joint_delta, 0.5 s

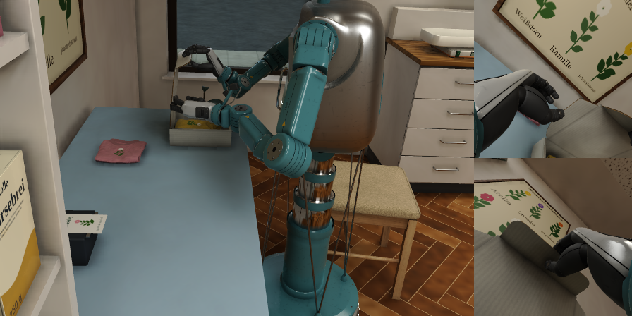R joints 46 37 -83 109 -89 -70 119, 506 -79 283, 96 28 0, 0 0 100, 2, tips 16 41 123, 21 58 125, 5 58 125. L joints 6 45 -45 129 -54 -45 172, 446 135 209, 65 -76 -4, -76 -65 0, 24, tips 15 -27 124, 21 -67 125, 4 -66 125. Torso joints 356. Base. Camera -11 1495 710, 18 -88 -44, -97 -22 5

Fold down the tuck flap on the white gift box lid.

R489496491481495492512503t500499500i500502500m500502500 L501499500499501501500501t500500500i500501500m500501500
